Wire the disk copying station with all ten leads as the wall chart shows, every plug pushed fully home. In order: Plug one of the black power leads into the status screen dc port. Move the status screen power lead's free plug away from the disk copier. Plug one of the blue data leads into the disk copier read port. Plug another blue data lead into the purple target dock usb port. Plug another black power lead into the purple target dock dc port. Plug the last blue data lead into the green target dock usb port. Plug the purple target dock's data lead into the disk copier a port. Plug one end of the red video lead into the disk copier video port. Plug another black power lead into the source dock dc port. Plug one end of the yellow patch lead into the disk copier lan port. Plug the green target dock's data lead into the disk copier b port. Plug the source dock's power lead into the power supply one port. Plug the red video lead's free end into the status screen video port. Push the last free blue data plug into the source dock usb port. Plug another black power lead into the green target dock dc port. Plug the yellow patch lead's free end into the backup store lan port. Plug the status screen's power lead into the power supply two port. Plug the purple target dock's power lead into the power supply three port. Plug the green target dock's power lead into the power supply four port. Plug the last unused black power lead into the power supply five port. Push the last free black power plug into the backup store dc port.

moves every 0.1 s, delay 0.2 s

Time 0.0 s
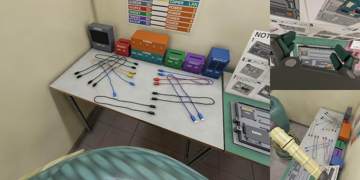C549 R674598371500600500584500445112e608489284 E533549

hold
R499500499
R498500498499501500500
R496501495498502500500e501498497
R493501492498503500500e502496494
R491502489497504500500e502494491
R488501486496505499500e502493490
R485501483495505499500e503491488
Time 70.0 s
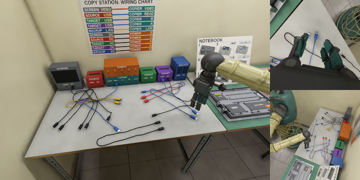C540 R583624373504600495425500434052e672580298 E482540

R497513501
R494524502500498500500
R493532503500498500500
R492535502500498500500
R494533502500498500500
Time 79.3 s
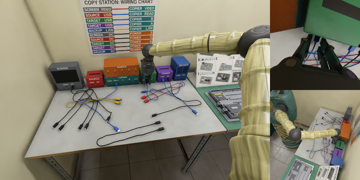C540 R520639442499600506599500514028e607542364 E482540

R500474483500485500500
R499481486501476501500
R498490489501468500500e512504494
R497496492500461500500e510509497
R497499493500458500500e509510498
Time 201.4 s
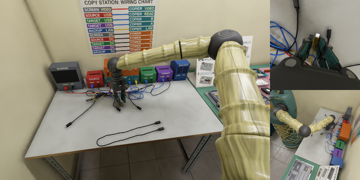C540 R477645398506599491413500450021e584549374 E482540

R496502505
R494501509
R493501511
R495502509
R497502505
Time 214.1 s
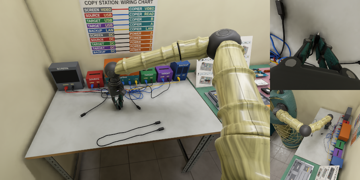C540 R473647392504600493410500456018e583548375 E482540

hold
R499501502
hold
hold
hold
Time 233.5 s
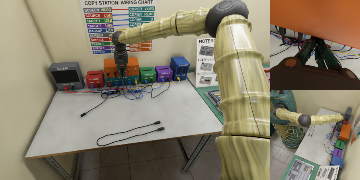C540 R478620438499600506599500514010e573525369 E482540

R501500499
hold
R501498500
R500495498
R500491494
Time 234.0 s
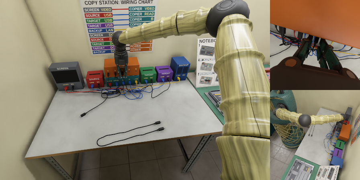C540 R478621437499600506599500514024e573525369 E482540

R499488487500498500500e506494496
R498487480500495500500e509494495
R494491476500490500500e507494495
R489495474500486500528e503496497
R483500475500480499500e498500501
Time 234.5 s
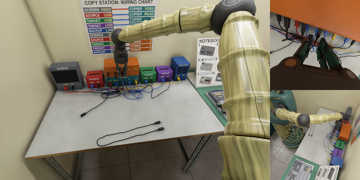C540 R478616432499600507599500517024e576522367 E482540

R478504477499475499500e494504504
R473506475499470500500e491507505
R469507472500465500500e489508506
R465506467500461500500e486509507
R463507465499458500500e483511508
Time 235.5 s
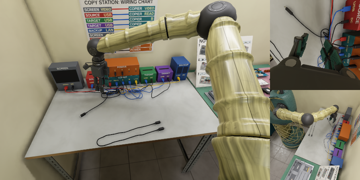C540 R449620400494600502522500598052e565528371 E482540

R468506469499463500500e474513506
R473505474500468501500
R477505478500473501500
R481503482499478500500
R485503486499483500500e485508502
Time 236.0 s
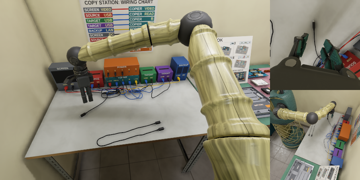C540 R431623383494600497452500588052e551534375 E482540

R490502491500489500500e491507502
R494501494500493500500
R498500497
hold
hold
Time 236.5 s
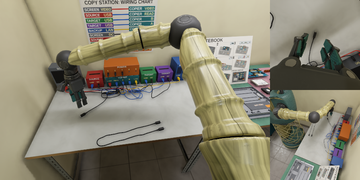C540 R424625377495600495429500570052e543537375 E482540

R500500500
R500501500500500500474
R501505500
R502512501
R504524502500501500500
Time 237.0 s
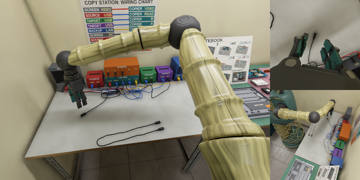C540 R424625377495600495428500570052e544537376 E482540

R505533503e502517505
R506536504e502520506
R505534503500501500500e501518505
R503527501e498513503
R501522500e498510502
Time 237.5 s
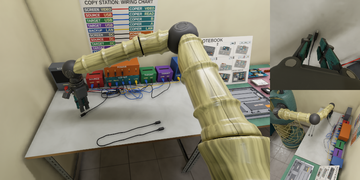C540 R426638378496600495429501570026e544544377 E482540

R500514500e500508502
R500508500
hold
hold
R500502500500500500500
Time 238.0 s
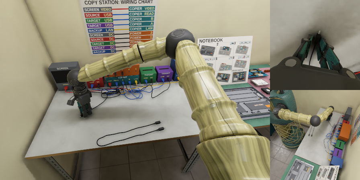C540 R427648378495600495430500571026e543549379 E482540

hold
R500502500500500500490
R500502500500500500490
R500502500500500500490
R499501500500500501493
hold
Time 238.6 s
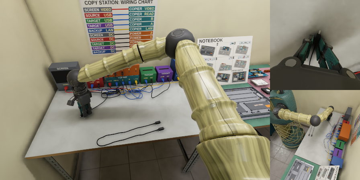C540 R427649378496600495430500571015e543549379 E482540

R500501500
R500500500
R500495500
R500487500
R502474501500502500500
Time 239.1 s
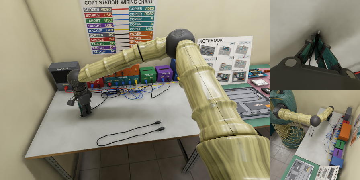C540 R427649378495600495430500571011e543549379 E482540

R505465502500505500500e510483496
R510468505500510500500e515484496
R516476508500515500500e519485496
R522485512500521500500e523487496
R528490515499527500500e528488496
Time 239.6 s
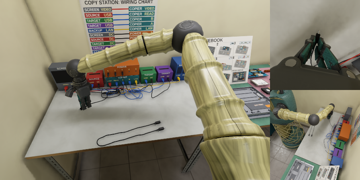C540 R430635380494600496438499578011e548542377 E482540

R536493519499533500500e533487494
R541492522500539500500e537485492
R545491524500543500500e539484490
R548489526500546500500e539483488
R550489527500548499500e539484486
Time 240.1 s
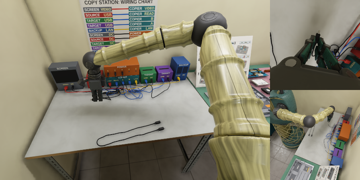C540 R448629390492600500492500600011e564534374 E482540

R550490526500548499500e536486486
R548490526500546500500e533486485
R546490526500544500500e530487486
R541491525500541500500e524490488
R535492526500536499500e517492490
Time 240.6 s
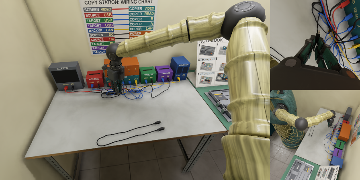C540 R475624404494600505571501571011e584526367 E482540

R528494529500529499500e510495494
R521495531500523499500e504498498
R514496530500516499500
R508497527500511500500
R503498519
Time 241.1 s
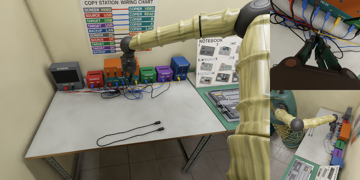C540 R491621419498600507598501521011e593524363 E482540

R500499511501502500500
R499499505
hold
R500500499
hold
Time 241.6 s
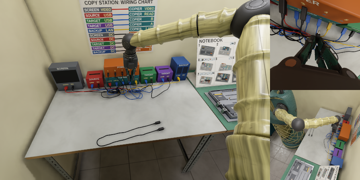C540 R492620427498600507599501514011e591524363 E482540

R499500499
R499499500
R499499500
R500499500
R500499500
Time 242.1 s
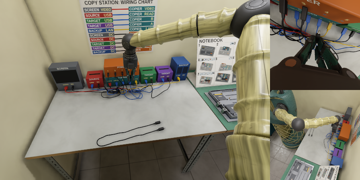C540 R492620427498600507599501514011e591524363 E482540

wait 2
R499499503500500499494
R499499507500500499494
R498500513499500500494e494507505
R498500518e492508506
R498500517e491506506
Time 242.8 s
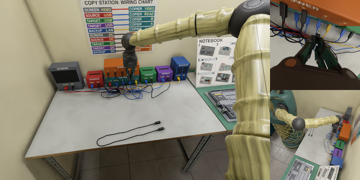C540 R492620429499600507599500514011e589524364 E482540

R497499513e492503504
R497499510501501499500e493503503
R498500508e495502502
R499500507
R500499505
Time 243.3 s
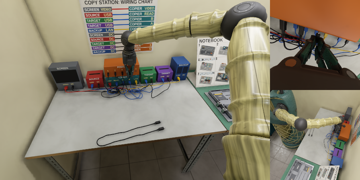C540 R490620437499600506599500513011e585527367 E482540

R499500504
hold
hold
R499500505
R499500506502499501500
R498500508
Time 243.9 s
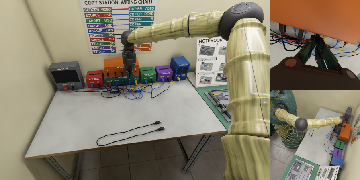C540 R490620438500600506599500513010e584527367 E482540

R498499510
R498499510
R498499508
hold
hold
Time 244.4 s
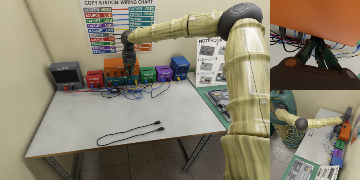C540 R490620439499600506599500513010e583527368 E482540

R498499506502500500500
R498499504
R499499501501500500500
R499499500500500500513
R500499499
hold
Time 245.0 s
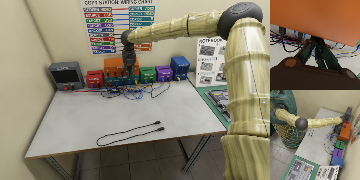C540 R490620439500600506599500513010e583527367 E482540

hold
R500498499
R500495497
R500490494
R503487485500503500500e511494494
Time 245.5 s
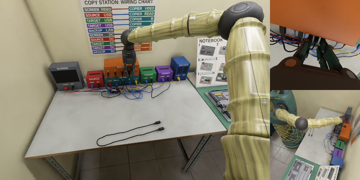C540 R490620438500600506599500513024e584527367 E482540

R506488476500506500528
R509492472500511500500
R511496470500517500500
R513500469500523500500e517487487
R517503467500528500500e519488486
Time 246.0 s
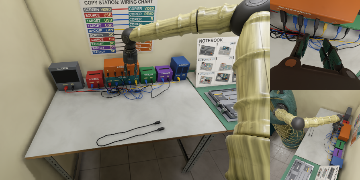C540 R493614428500600506600500501052e589522363 E482540

R521506463500533500500e519486484
R524507458500537500500e520483481
R526507452500538500500e523483478
R528507448499537500500e524484477
R529508446499533500500e526487476
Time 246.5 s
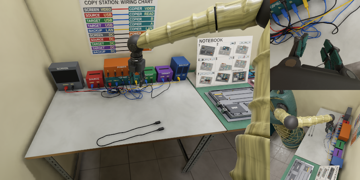C540 R504617408503600506584501445052e600514354 E482540

R529508446499529500500e527489475
R529508447499524499500e528493476
R527507450499519499500e527495477
R524507456499515500500e525498479
R521506462499511500500e523500482
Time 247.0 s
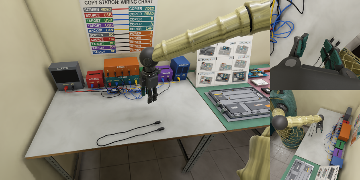C540 R520621380506600504544501410052e614507341 E482540

R517504469499507499500e518501486
R513503476500505499500e513501489
R508502484500504499500e508501493
R505501491
R502501496499501500500
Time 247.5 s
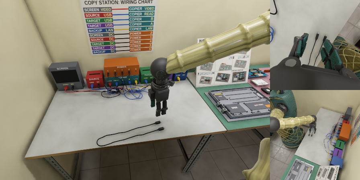C540 R529624363506600503528501404052e626507332 E482540

hold
hold
hold
R498505499500499500474
R497513499
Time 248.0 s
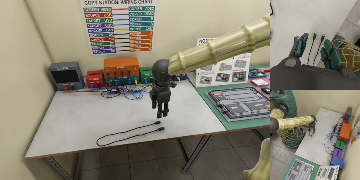C540 R530624361506600502527500404052e627508331 E482540

R495524499e486504515
R492533498500499500500e481507522
R493536498e480510524
R494534498500499500500e482510522
R497527499e487510517
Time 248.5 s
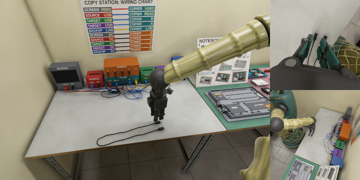C540 R528636360507600502528500404026e622509337 E482540

R498520499e491509512
R499513499e495506507
R499508499e497504504
R499503500e499502502
hold
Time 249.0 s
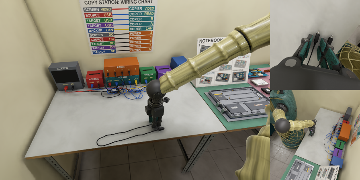C540 R526648360507600502529500404026e615513345 E482540

hold
hold
R500501500500500500490
R500501500500500500490
R500501500500500499486
hold
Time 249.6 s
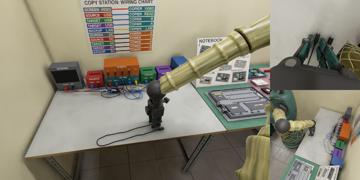C540 R526648360506600502529500404016e615514346 E482540

R500500500
hold
R500497500500500500497
R500491500
R499481501500499500500
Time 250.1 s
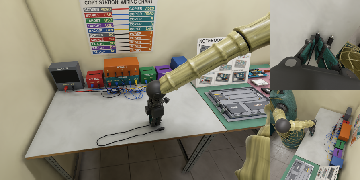C540 R526648360507600502529500404011e614514346 E482540

R498470504500497500500e511490485
R496467510500494500500e511492486
R494473517500490500500e505494492
R491481526500484500500e498498500
R488488534500480500500e493502507
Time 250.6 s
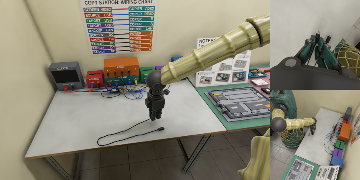C540 R525636363506600502535500406011e618510340 E482540

R486490542500475499500e489506512
R484490550500470499500e487508515
R481489556500467500500e485510517
R479487561501464500500e484512519
R479487562501463500500e482513520
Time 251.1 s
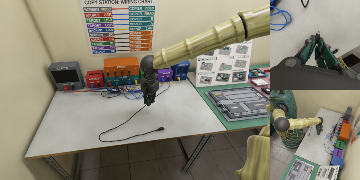C540 R518629385506600504572499431011e614511344 E482540

R480488560501464500500e482514520
R482489554501468501500e483514518
R485490546501472501500e484512515
R487491538501477500500e486511513
R488493530501482500500
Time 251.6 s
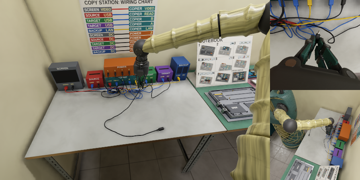C540 R508623416501600506599500487011e605519355 E482540

R491496521501487500500
R496497513501491500500
R499498507501495500500
hold
hold
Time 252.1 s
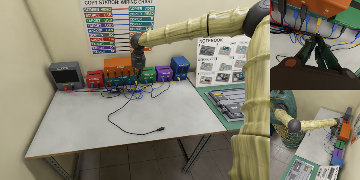C540 R504620428500600507599499514011e598523360 E482540

hold
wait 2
R499500503500500500494
R498500508500500500494
R497499514500500500494
R497499518
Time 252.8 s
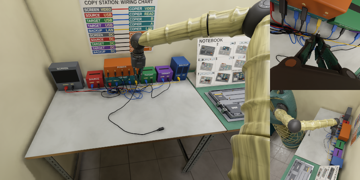C540 R504620429499600507599500514011e598523360 E482540

R497500517500501500500e492506506
R498500514e494507506
R499500511
R499499508
R499500506501500500500
